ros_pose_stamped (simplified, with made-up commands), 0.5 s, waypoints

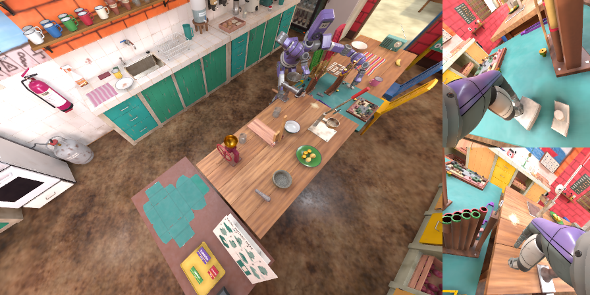R 469 -154 988, 0 0 -100, 98 20 0, 14, tips 15 26 124, 15 68 125, 6 44 74, -10 40 66. L 503 541 795, 0 0 -100, -86 52 0, 2, tips 16 -34 124, 16 -58 125, 7 -45 63, -10 -43 56. Base. Camera 1729 -1250 2131, -46 4 -89, 17 98 -5
right_pose: {position: {x: 0.4692, y: -0.1545, z: 0.9883}, orientation: {x: 0.631, y: 0.776, z: 0.001, w: 0.001}}
right_gripper: {position: 0.0143}
right_thumb: {thumb_x: 0.0146, thumb_y: 0.0264, thumb_z: 0.1240}
right_index: {index_x: 0.0151, index_y: 0.0676, index_z: 0.1255}
right_middle: {middle_x: 0.0065, middle_y: 0.0438, middle_z: 0.0743}
right_ring: {ring_x: -0.0100, ring_y: 0.0404, ring_z: 0.0661}
left_pose: {position: {x: 0.5030, y: 0.5409, z: 0.7951}, orientation: {x: -0.492, y: 0.871, z: 0.002, w: 0.001}}
left_gripper: {position: 0.0022}
left_thumb: {thumb_x: 0.0157, thumb_y: -0.0343, thumb_z: 0.1243}
left_index: {index_x: 0.0157, index_y: -0.0584, index_z: 0.1253}
left_middle: {middle_x: 0.0069, middle_y: -0.0447, middle_z: 0.0631}
left_ring: {ring_x: -0.0103, ring_y: -0.0431, ring_z: 0.0560}
base: {forward: 0.0000, left: 0.0000, turn_left: 0.000}

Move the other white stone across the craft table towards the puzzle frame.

left_pose: {position: {x: 0.5028, y: 0.5408, z: 0.7940}, orientation: {x: -0.492, y: 0.871, z: 0.002, w: 0.000}}
left_gripper: {position: 0.0076}
left_thumb: {thumb_x: 0.0166, thumb_y: -0.0312, thumb_z: 0.1246}
left_index: {index_x: 0.0158, index_y: -0.0629, index_z: 0.1256}
left_middle: {middle_x: 0.0068, middle_y: -0.0448, middle_z: 0.0631}
left_ring: {ring_x: -0.0103, ring_y: -0.0423, ring_z: 0.0564}
